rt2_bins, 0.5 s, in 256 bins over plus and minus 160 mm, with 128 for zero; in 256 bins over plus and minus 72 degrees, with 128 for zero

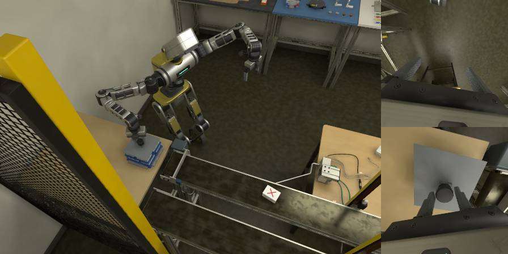R 221 -495 113, 0 0 -100, 69 73 0, 48. L 449 279 257, 0 0 -100, 0 100 0, 110. Base. Camera 1164 -839 1456, -47 37 -80, 70 71 -8

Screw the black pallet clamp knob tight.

0 128 128 128 128 128 127 181 128 128 128 128 128 128 0 128 128 128
